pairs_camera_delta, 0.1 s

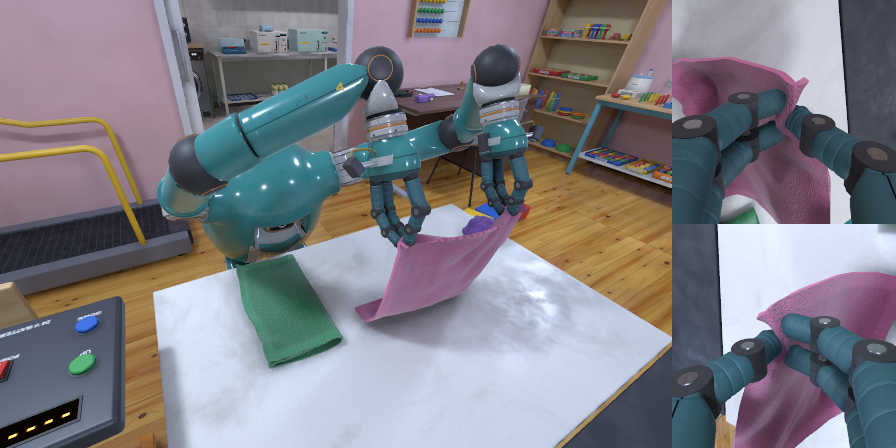R 105 16 490, 20 96 18, -58 -3 82, 0, tips 0 -9 146, 12 6 147, -12 6 147. L 310 -34 572, 19 97 16, 20 12 -97, 0, tips 0 9 147, 12 -6 147, -12 -6 147. Base. Camera 1279, 3 -83 -55

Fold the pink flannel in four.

R: position x=+6 y=-27 z=-31 rotation rx=-6.4 ry=-3.2 rz=-2.7 thumb thumb_x=+0 thumb_y=+22 thumb_z=-12 index index_x=+0 index_y=-16 index_z=-8 middle middle_x=+0 middle_y=-17 middle_z=-8 | L: position x=+6 y=-32 z=-21 rotation rx=-4.6 ry=+2.5 rz=-2.2 grip=+1 thumb thumb_x=+0 thumb_y=-24 thumb_z=-13 index index_x=+0 index_y=+18 index_z=-9 middle middle_x=+0 middle_y=+16 middle_z=-8 | base forward=+0 left=+0 turn_left=+0.0
